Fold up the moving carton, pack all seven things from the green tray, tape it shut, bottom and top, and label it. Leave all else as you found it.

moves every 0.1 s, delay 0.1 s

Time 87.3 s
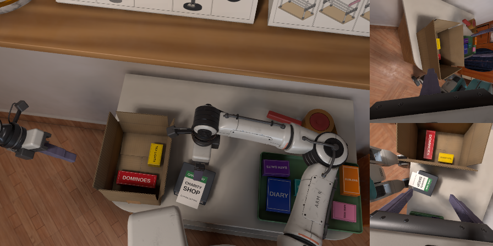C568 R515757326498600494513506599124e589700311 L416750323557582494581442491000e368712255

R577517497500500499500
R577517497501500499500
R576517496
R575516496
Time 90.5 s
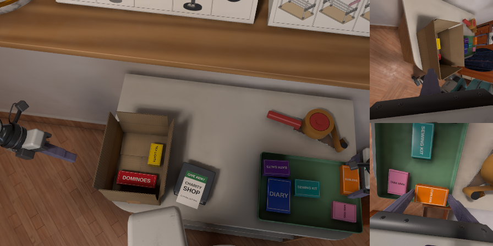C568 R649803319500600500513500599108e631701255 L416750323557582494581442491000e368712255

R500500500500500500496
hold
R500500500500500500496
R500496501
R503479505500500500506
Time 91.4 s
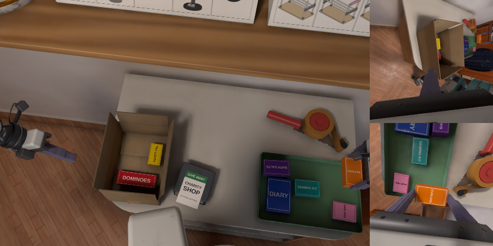C568 R643788324500600500513500599103e631700253 L416750323557582494581442491000e368712255

R430475518
R428477517
R429477517
R429477517
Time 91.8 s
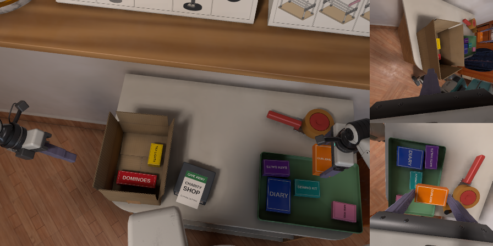C568 R613777332501600500513500599103e630700257 L416750323557582494581442491000e368712255

R429477517e487501539 Le500500501
R429477517
R429476518
R429477517
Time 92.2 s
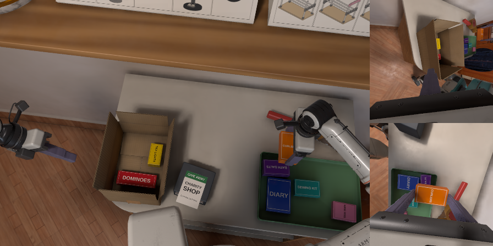C568 R582767339500600500513500599103e625701274 L416750323557582494581442491000e368712255

R429477516
R428479515e460492547 Le500500500
R427481513e455491544
R425484510e449491541
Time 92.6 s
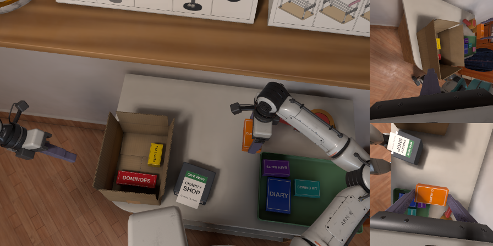C568 R551757346500600499513500599103e610700296 L416750323557582494581443491000e368712255

R424487506e446493536
R424490502e444494530
R424493498e440493525
R423496496e438493519
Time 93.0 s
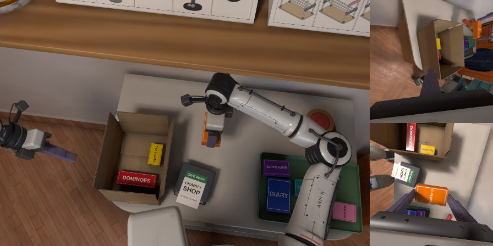C568 R518752348500600499513501599103e586696312 L416750323557582494581443491000e368712255

R423497495
R423497494
R423499494
R426509495
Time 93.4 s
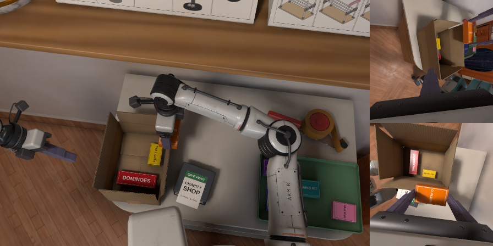C568 R484750346501600499513501599103e557694318 L416750323557582494581443491000e368712255

R432522496
R449541497e450515487
R468556499
R486565500
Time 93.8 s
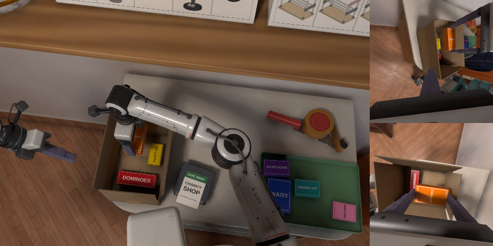C568 R458763344501600499513501599103e528697314 L416750323557582494581442491000e368712255

R496569501
R500569501
R501565501
R501546500
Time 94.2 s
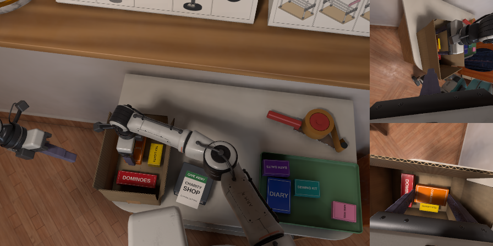C568 R456792344500600499513501599103e522713311 L416750323557582494581442491000e368712255

R501524500
R501510501
R500505500
R500502500
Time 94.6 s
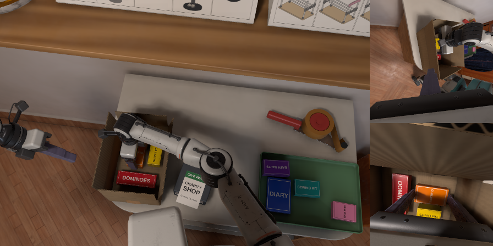C568 R456802344500600500513500599103e520720308 L416750323557582494581442491000e368712255

hold
hold
R500502500500500500510
R500502500500500500509
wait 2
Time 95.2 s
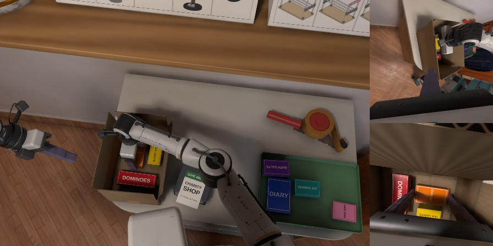C568 R456803344500600500513500599113e520720308 L416750323557582494581442491000e368712255

R500482500e506488505
R500452500e509471512
R501430500
R503424499
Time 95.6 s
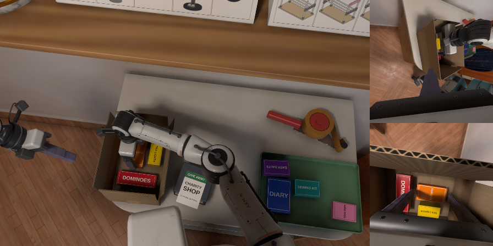C568 R456794344500600500513500599112e522714310 L416750323557582494581442491000e368712255

R510430494500500501500
R523440486500500502500
R536452480500500503496e554478514
R544468475500500505500e564485511
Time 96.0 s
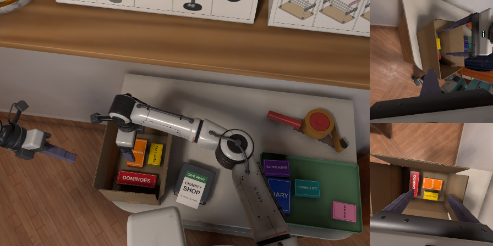C568 R461763341498600501513499599112e533700316 L416750323557582494581442491000e368712255

R549481472500500506500
R556489471499500506500
R563493470499500506496
R569500471
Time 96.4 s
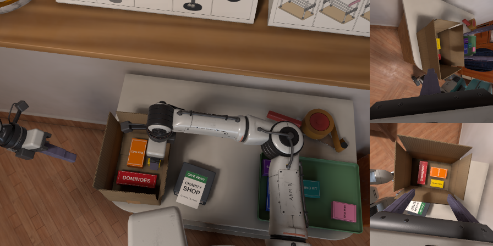C568 R482753330489599503513498599108e563697318 L416750323557582494581442491000e368712255

R572505474498500500496
R573511478498500498500e569505467
R574516481498501497496
R574518483498501497500
